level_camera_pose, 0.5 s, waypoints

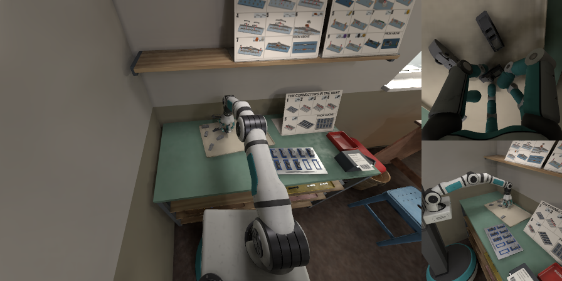R 118 772 759, 1 100 0, 86 -1 52, 33, tips 0 -25 147, 25 -8 108, 14 20 147, -14 20 146, -25 -9 108. Base. Camera 794, 0 77 64, 100 0 0
R530693440501600500586499552033t500500500i500500500m500500500r500500500l500500500 B500500500

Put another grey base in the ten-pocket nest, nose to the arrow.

R530693440501600500586499552014t500510500m495493500r505493500l500500501
